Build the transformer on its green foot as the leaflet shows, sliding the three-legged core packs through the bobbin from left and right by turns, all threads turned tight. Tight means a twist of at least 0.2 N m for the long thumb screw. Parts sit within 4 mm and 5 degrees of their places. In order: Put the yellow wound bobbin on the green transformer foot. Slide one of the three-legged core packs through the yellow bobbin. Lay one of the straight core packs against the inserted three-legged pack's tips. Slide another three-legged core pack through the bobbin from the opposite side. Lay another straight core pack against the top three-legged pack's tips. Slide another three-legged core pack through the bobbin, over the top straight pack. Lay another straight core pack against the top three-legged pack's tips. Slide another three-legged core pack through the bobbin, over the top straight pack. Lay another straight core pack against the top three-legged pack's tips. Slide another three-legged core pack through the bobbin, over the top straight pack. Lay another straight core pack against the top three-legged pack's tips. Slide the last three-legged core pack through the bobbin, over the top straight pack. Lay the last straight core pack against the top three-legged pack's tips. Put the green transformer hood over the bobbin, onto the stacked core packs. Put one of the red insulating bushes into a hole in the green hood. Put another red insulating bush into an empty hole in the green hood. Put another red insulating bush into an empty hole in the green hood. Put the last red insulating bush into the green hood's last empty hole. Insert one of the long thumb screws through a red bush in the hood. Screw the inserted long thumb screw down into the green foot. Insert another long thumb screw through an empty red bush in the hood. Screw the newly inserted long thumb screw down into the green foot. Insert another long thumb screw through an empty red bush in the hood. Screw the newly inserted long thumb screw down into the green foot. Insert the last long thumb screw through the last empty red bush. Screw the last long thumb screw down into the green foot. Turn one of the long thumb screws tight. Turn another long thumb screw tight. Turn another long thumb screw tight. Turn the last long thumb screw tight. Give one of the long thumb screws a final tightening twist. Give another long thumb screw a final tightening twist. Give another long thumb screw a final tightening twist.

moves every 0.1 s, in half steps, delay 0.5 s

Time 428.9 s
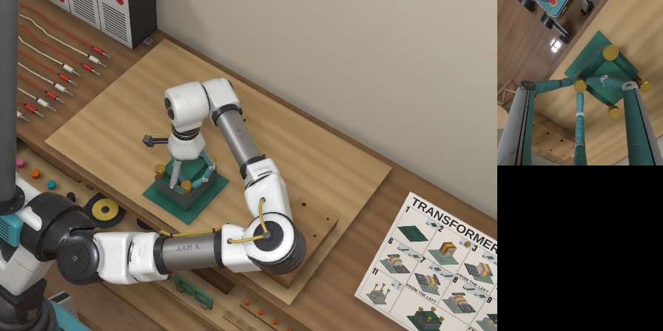C554 R484857496500600500525500597021t500483698i515509698m486507698e527792419

R497498499499510498500i483487493
R497498499500554500500
R496498499500600500500e497496492
R496498499500634500500
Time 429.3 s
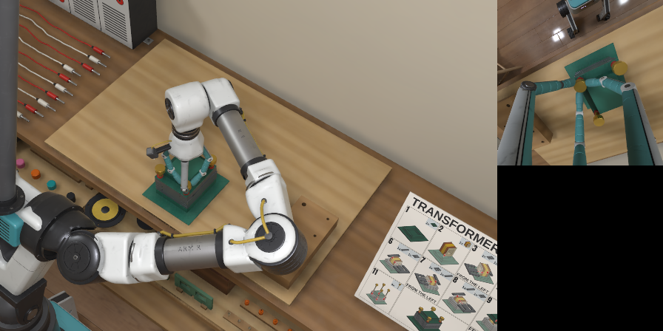C554 R484857496500600500504500600019t500484698i514509698m486507698e527792419

R496498499500646500500i480489493
R496498501500650500500e492484490
R496498501500650500500
R496498501500650500500e492486490
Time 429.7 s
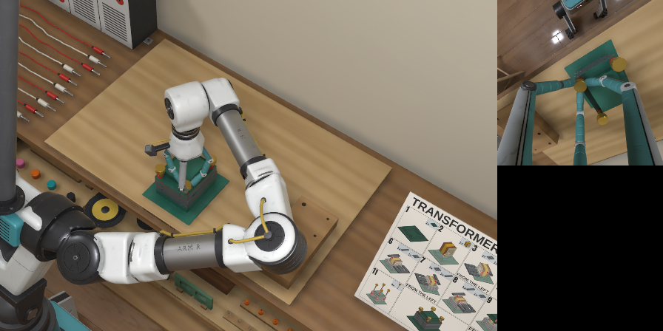C554 R484857495500600500530500596019t500484698i515508698m488508698e527791418

R496498501502650499500
R496498501502650499500e492488488
R499498503502650499500
R499498503500650500500
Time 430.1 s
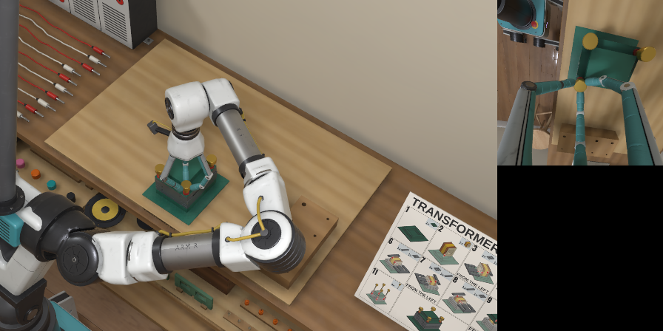C554 R484857495500600500593500538019t500484698i515508699m488508698e525787417

R499498503500650500500e488478489
R499498503500650500500
R498498501500650500500e486480490
R500498500499648498500
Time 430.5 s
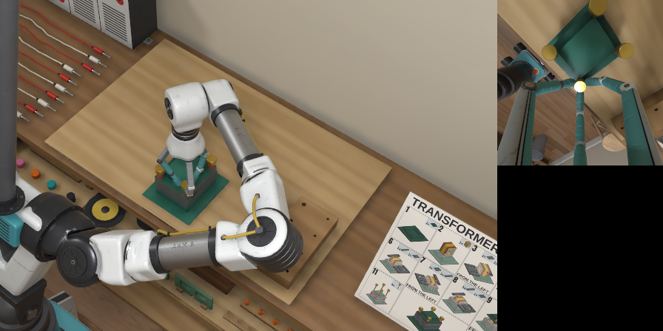C554 R484857495500600500587500451019t500484698i515508699m487508698e523784416

R500498500499648498500e484476491
R500498500499650498500i481489492m518489492
R500498500502650499500
R499498498502650499500e477470489
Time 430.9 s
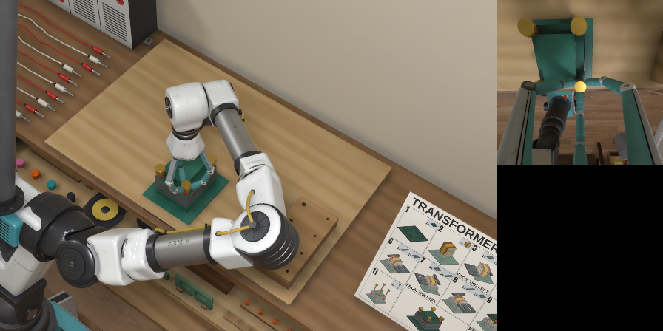C554 R483857495500600500517500401019t500484698i514509699m487508698e520779415

R499498498502650499500
R499498498500650500500e473466494
R499498498500650500500
R499498498500650500500e465460497
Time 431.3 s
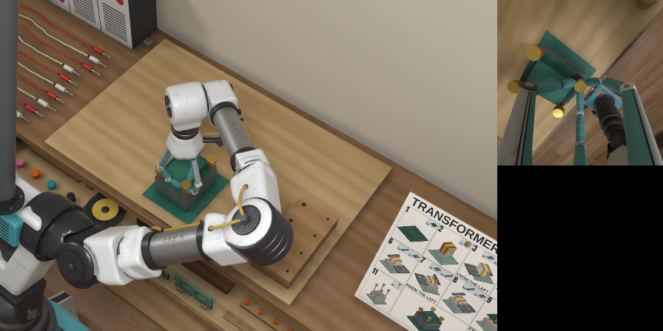C554 R484857496500600500434500425019t500484698i514509699m487508698e517773414

R497498499500628500500t500509497i486492495m513492495
R497498499499544498500t500503499i496497499m504497499
R497498499499454498500t500499500i501500500m499500500e519522500
R497498499500392500500t500499500i501501500m499501500
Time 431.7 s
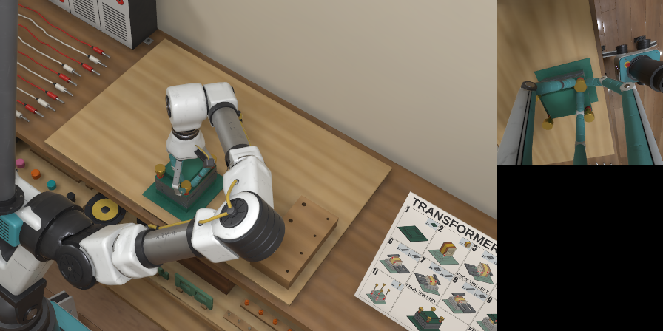C554 R484857496500600500400500505019t500484698i514509699m487508698e511766413

R497498499500370500500t500498500i502500500m499502500
R497498499500364500500t500498500i502501500m499502500e537548502
R496498499499362498500t500495500i504502500m495503500
R497498499499362498500t500495501i504502500m495503500
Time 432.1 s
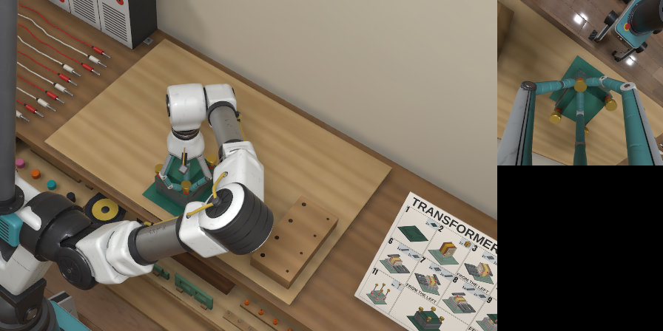C554 R484857496501600500409501542022t500483698i515510699m485508699e508762413

R498498501500362500500t500496501i503502500e529544505
R497498499498362501500t500497500i502501500
R496498501498362501500t500498500
R496498501500362500500m499500500e523536505
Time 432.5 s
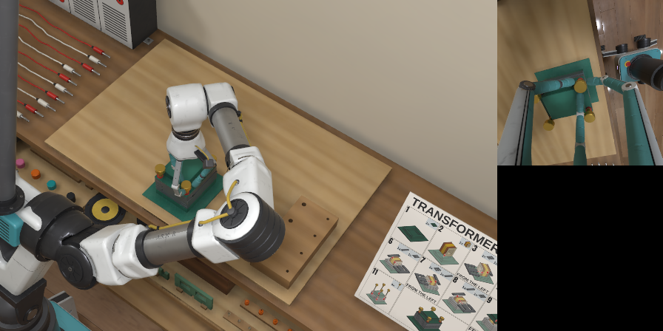C554 R484857495500600500406500465028t500480698i518511699m483510699e514770413

R496498499500362500500
R497498499500362500500e522538501
R497498499500362500500
R498498501500364500500
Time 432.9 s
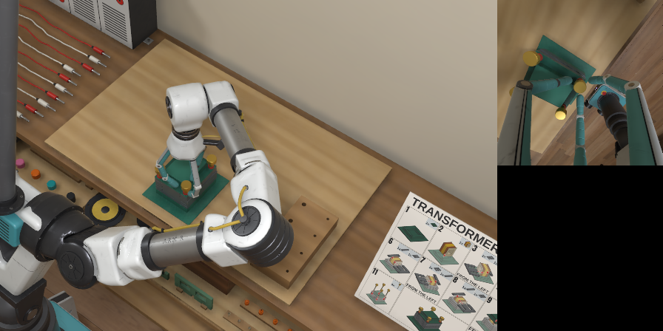C554 R484857495500600500463500407037t500475699i522513699m479512699e518775414

R496496501500364500500e518532502
R496498499500362500500
R497498499500362500500t500503500i498498500m502499500
R497498499500362500500t500508500i493495500m507496500e515532501
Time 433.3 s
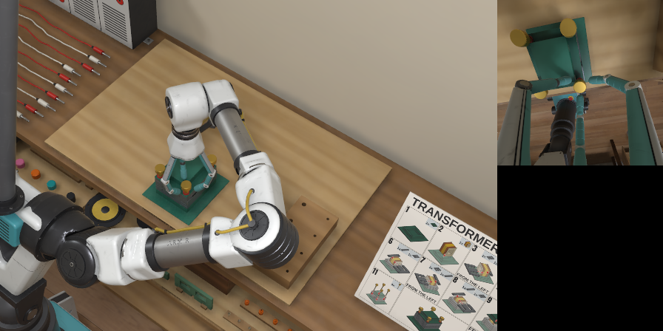C554 R484857495500600500543500410038t500474699i522513699m478512699e522781416

R496496499500362500500t500501500i498499500m502499500
R496498501500362500500t500506499i492496498m508496498
R498498501500374500500t500502500i498499500m502499500
R498498501500414500500t500504501i497498501m503498501
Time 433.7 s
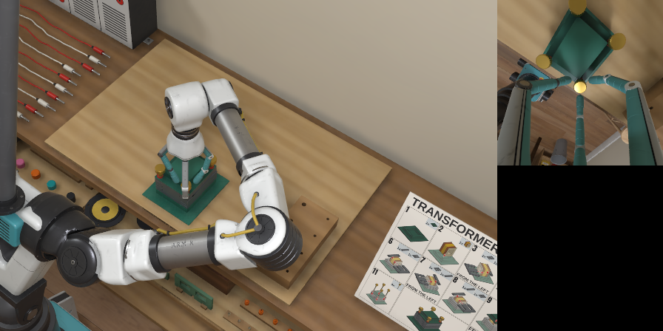C554 R484857495500600500595500470037t500475699i521513699m478512699e524785417

R497498499500456500500t500501500i499499500m501500500
Rt500507497i491494496m509495496
Rt500513495i483490493m516491493
Rt500515495i481488492m518490493
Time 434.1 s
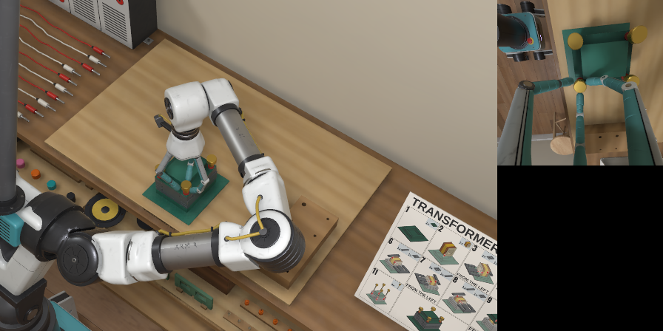C554 R484857496500600500587500549023t500482699i515509699m485509698e525788418

R497496499500508500500t500519493i476485489m524487490e504512499
R498496501500534500500t500530487i462476479m537479481
R498496501500564500500t500533485i458474475m541477477
R496496501499586498500t500533485i457474474
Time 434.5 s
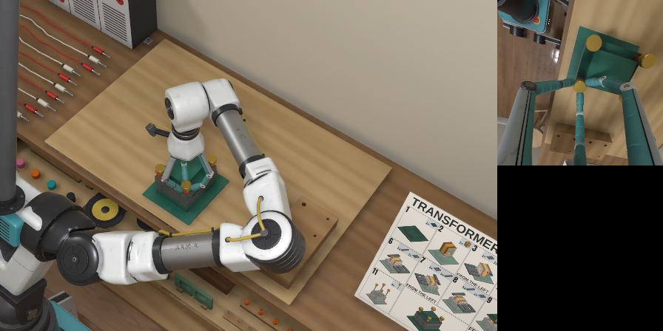C554 R484857496500600500576500565020t500483698i514509699m486508698e526789418

R496496501499590498500e496488493
R496496501500584500500t500533485
R498496501502574499500m540476477
R498496501502566499500
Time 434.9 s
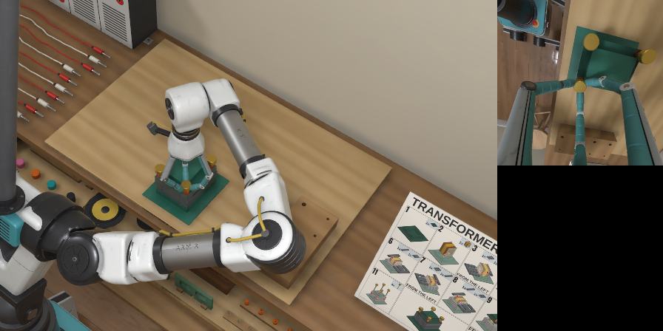C554 R484857495500600500586500551018t500484698i514508698m488508698e526789418

R498496501500564500500e496496495
R498496501500564500500
R498496501500564500500
R498496501500564500500e498498494
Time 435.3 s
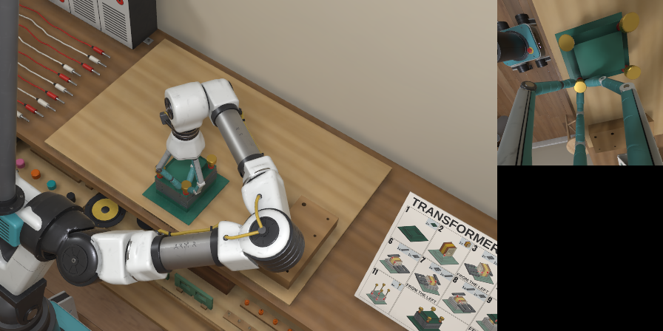C554 R484857495500600500600500502018t500484698i513508698m487508698e525786417

R498496501500564500500
R498496501500564500500
R498496501502564499500
R498496501502562499500
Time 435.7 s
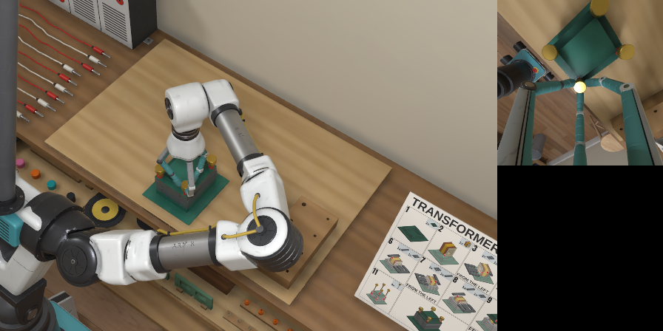C554 R484857495500600500594500465018t500484698i513508698m487507698e524784416

R498496501500562500500e498498494
R498496501500564500500i458473474m541478477
R498496501500564500500
R498496501499564498500
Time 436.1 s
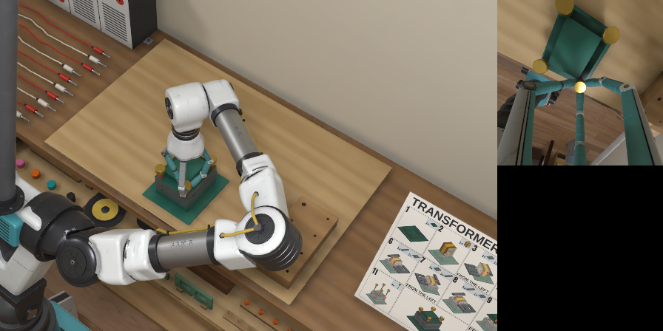C554 R484857495500600500573500432018t500485698i513509698m487507698e523782416

R498496501499564498500
R498496501500564500500e496496495
R500496500502564499500
R500496500502564499500
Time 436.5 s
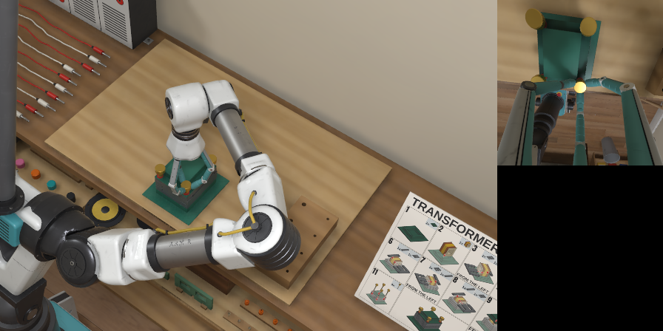C554 R484857495500600500543500410018t500485697i513509698m487508698e522781415

R500496500500564500500
R500496500500564500500
R500496500500564500500t500532486i456473473m539475478e496494493
R499496498501562497500
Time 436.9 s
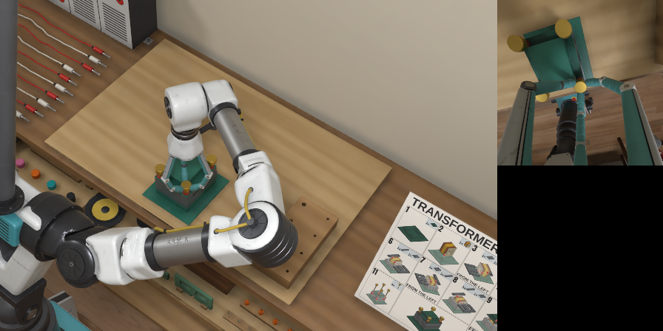C554 R484857496500600500506500400018t500485697i514508698m488509698e520779415

R499496498499562498500
R500496500500564500500
R500496500500564500500e494492494
R499496498502564499500
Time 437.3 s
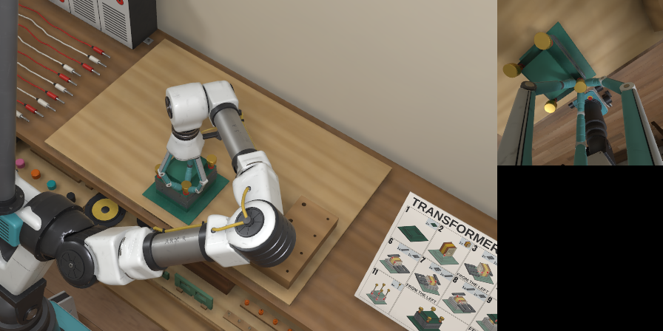C554 R484857496500600500468500405018t500485697i514508698m488509698e519776414

R499496498499564498500
R499496498499564498500
R499496498500562500500i455476473m537473478e492490496
R499496498500548500500
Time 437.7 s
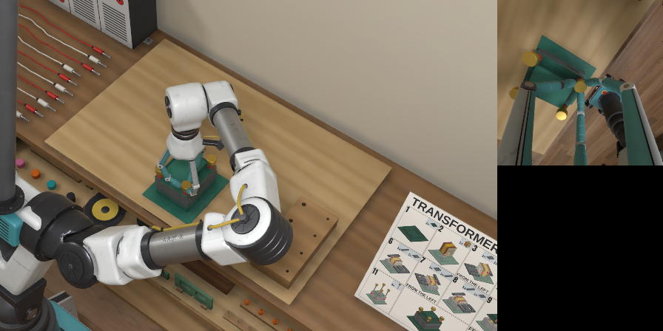C554 R484857496500600500435500424018t500485697i514508698m488509698e517774414

R499496496500536500500i453478473m534471479
R497496499499526498500i452479472m534469478
R497496499499522498500
R497496499500520500500t501532486i451482472m532466478
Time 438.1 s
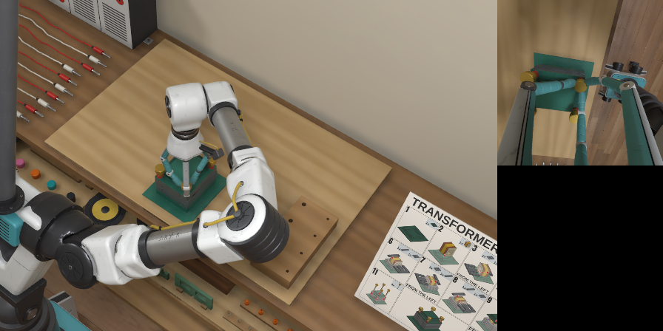C554 R484857496500600500412500453018t500485697i516506698m490510698e515771414

R497496499500524500500
R497496499500538500500t501532486i450484472m531464478e498498494
R497496499499548498500
R497496499500544500500t501532486i449485472m530462478
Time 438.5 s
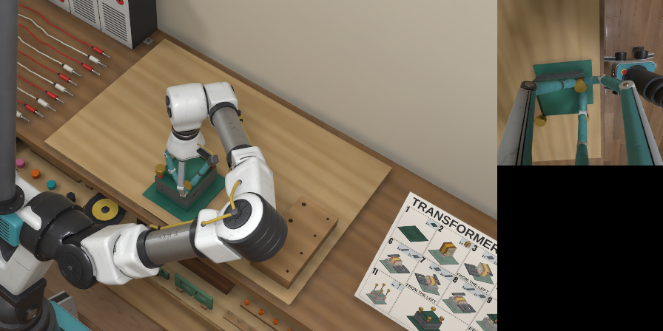C554 R484857496500600500404500471018t500485697i516504698m491512698e514769413

R497496499500534500500
R497496499500526500500t501532486i449487472m529461477
R497498499500492500500
Rt501532486i448488472m529459477
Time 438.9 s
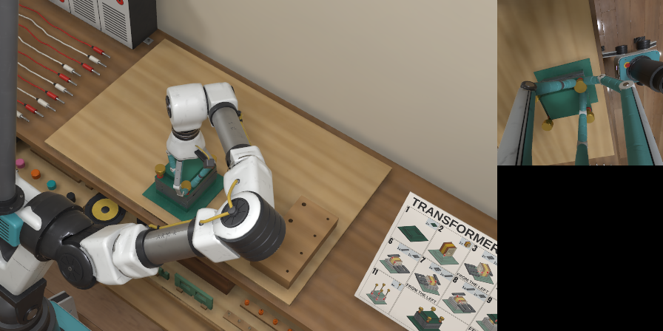C554 R484857496500600500400500491018t500485697i515504698m491512698e513768413

Rt501532486
Rt501532486i449488472
Rt501532486m531459476
Rt501518494i472489488m520477489
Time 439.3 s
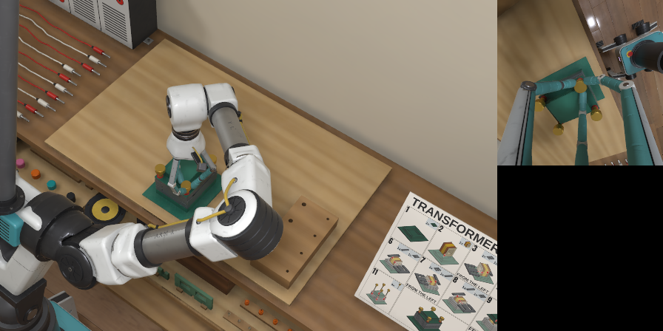C554 R484857496500600500400500505018t500485697i515504698m490512698e512767413

Rt500502499i497499499m502498499
Rt500499500i501500500m500501500
Rt500499500i501501500m499500500
Rt500498500i500501500m498500500
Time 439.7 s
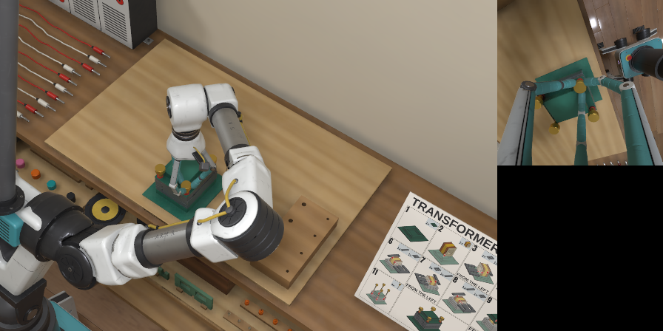C554 R484857495500600500400500498017t500485697i513506698m488510698e512767413

Rt500498500i501501500m498500500
Rt500491500i507506500m490503500
Rt500492501i508507500m490502500
Rt500494502i506506501m492501501
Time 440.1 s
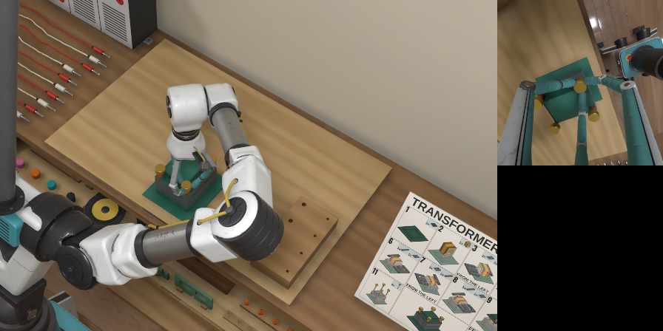C554 R484857495500600500400500498023t500482698i517506698m487513699e512767413

Rt500497502
R496492501499494498500
R496480501499484498500t500499500
R485470507499462498500
R467468522500432500500e506502525
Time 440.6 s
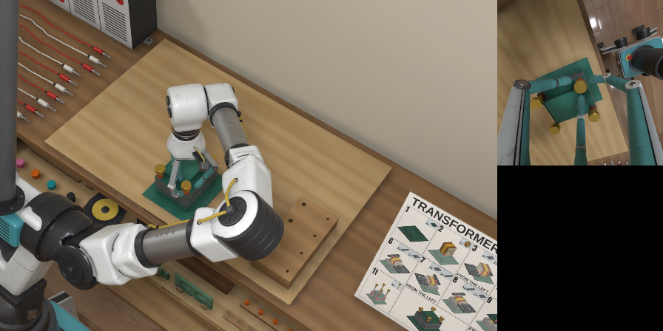C554 R484857495500600500400500498042t500473699i524513699m477515699e512767413

R443476538500406500500e507498557
R422486556500386500500e503492585
R418498557500384500500e502494592
R433512546500396500500e507506576
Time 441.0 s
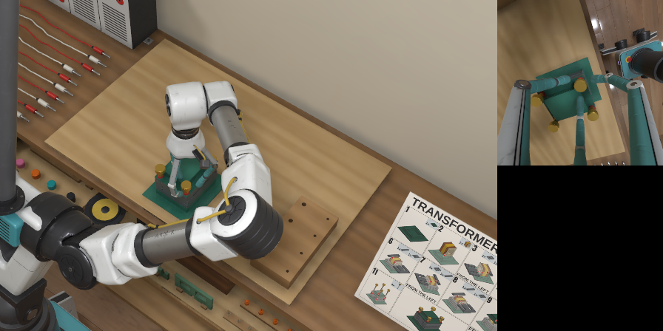C554 R483855496501600500401501489044t500472700i525514699m476514700e512766413

R458522527500416500500e513518551
R481526513501438502500
R492520503501460502500
R496512499501480502500
